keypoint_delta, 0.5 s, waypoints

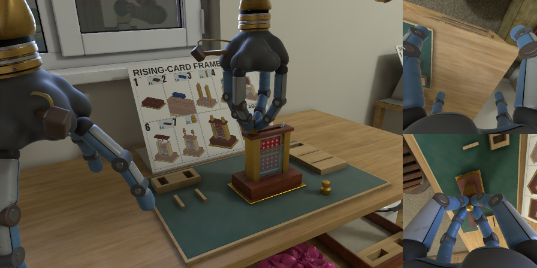R 98 199 599, 0 100 0, 58 0 82, 12, tips 0 -16 178, 16 -1 178, 0 15 178, -16 0 178. L -192 221 342, 8 100 6, -5 7 -100, 195, tips 0 110 179, 110 0 179, 0 -110 179, -110 0 179. Base. Camera 1127, -2 35 94, 100 5 0

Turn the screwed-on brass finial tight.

R498501500500500527503499474t500507496i489501494m500488493r510499495 L500500500 B500500500
